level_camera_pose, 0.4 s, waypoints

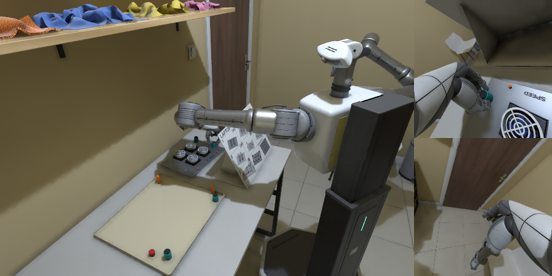R 783 457 1490, 0 100 0, -46 0 89, 104, tips 9 -10 133, 25 112 135, 7 113 135, -11 113 131. L 6 776 1310, 0 100 0, -95 0 -32, 22, tips 15 -30 134, 26 -68 136, 7 -69 136, -11 -43 71. Base. Camera 819, -2 49 87, 100 5 0
R696614622500600500454500589104t500500500i500500500m500500500r500500500 L501694577500600500405500468022t500500500i500500500m500500500r500500500 B500500500

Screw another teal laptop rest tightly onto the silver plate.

L501694577500600500400500495004t502483495i499507498m500506497r500500497
